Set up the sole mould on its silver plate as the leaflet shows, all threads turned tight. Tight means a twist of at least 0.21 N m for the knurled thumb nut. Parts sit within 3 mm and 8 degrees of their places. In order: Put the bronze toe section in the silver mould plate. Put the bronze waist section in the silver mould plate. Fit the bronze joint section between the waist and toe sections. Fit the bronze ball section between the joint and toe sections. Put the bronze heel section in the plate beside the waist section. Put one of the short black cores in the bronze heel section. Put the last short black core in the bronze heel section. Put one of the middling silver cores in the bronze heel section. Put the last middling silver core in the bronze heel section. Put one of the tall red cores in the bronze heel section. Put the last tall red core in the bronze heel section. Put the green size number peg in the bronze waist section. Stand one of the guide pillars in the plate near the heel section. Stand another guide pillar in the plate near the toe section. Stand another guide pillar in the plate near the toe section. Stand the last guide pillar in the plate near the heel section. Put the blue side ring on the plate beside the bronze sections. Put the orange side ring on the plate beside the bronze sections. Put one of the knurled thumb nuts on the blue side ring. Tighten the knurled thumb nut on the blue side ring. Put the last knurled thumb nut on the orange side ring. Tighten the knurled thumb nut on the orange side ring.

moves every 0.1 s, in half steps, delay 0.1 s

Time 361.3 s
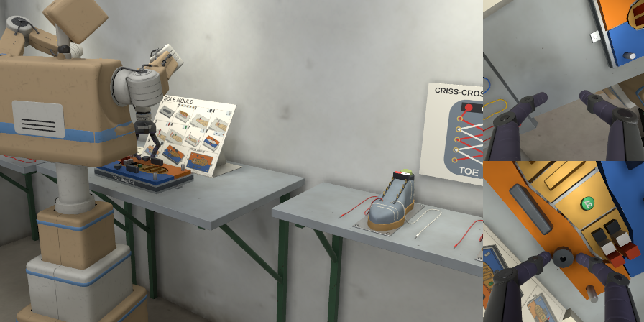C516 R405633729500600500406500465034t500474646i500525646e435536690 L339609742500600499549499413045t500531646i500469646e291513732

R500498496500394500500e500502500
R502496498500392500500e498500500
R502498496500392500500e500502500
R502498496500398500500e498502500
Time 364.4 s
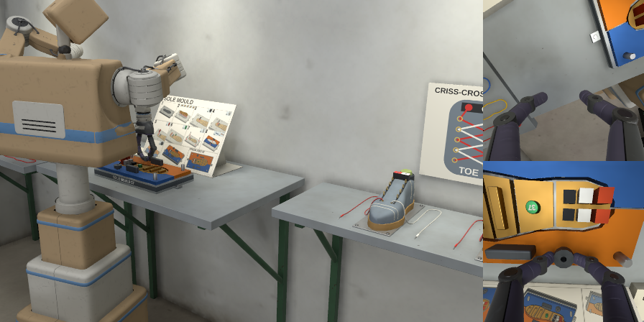C516 R405634729500600500429500570022t500481646i500519646e437544690 L339609742500600499549499413045t500531646i500469646e291513732

R500496498502570500500
R500496498502526500500
hold
hold
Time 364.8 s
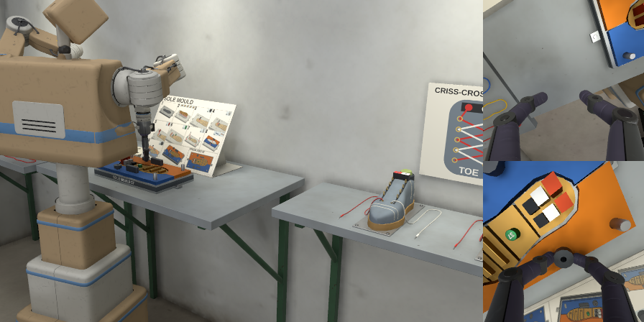C516 R405634729501600500473500596022t500481646i500519646e437544690 L339609742500600500549499413045t500531646i500469646e291513732

Rt500517494i500477491
Rt500506498i500492498
Rt500499500i500501500
Rt500497500i500503500
Rt500496500i500504500
R502498496
hold
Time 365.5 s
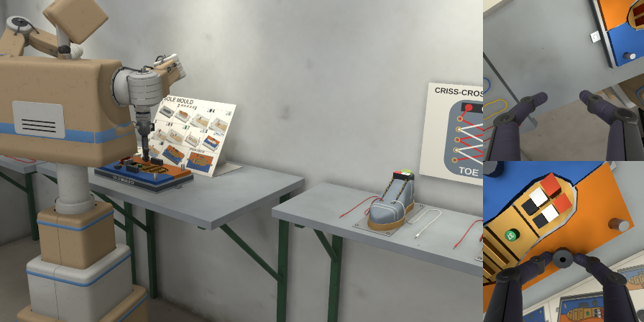C516 R405634729501600500473500596031t500476646i500523646e437544690 L339609742500600499549499413045t500531646i500469646e291513732

Rt500499500i500502500
R502498496500494500500t500499500
R502498496500460500500t500499500
R502496496500422500500t500499500i500501500
R502496496500400500500e490478499
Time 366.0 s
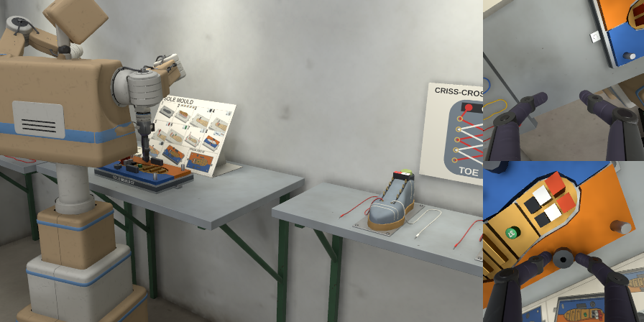C516 R405634729500600500456500590033t500475646i500525646e437543690 L339609742500600499549499413045t500531646i500469646e291513732

R500498496500396500500
R500498498500396500500
R502498498500398500500
R502496496500398500500
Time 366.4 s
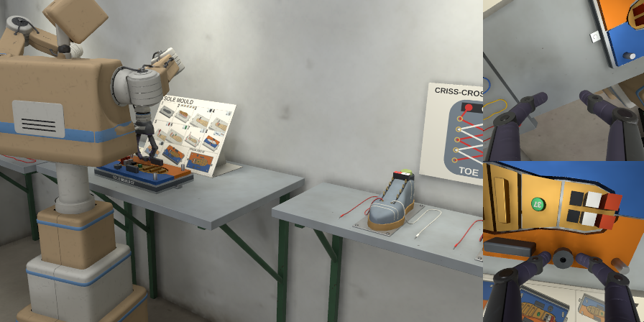C516 R405634729500600500407500536034t500474646i500525646e435538690 L339609742500600499549499413045t500531646i500469646e291513732

R502496496500396500500e496492498
R502498496500398500500
R502498498500398500500e498502500
R500496498500396500500e500508502
